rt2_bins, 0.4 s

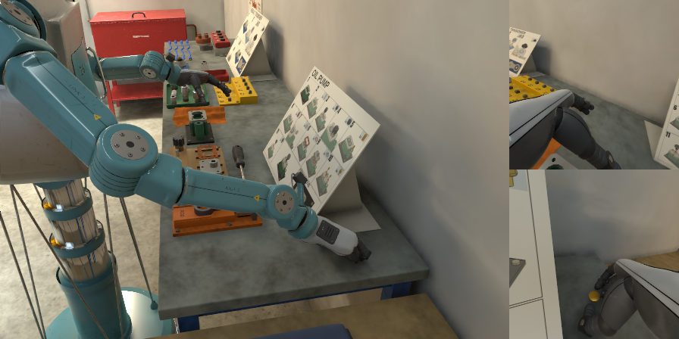R 627 -419 -1, 39 36 -85, 68 -74 0, 19, tips 17 23 106, 17 71 108, 6 44 75. L 460 245 132, 52 -63 -57, -77 -64 0, 96, tips 15 12 123, 21 -106 124, 4 -106 125. Base. Camera 296 -1018 588, 19 84 -50, 97 -23 -1

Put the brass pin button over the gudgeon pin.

0 128 128 128 128 128 128 219 129 133 128 129 124 129 128 128 128 128 128 128 128 128 128 0 128 128 128 128 128 128 128 128 128 128 128 128
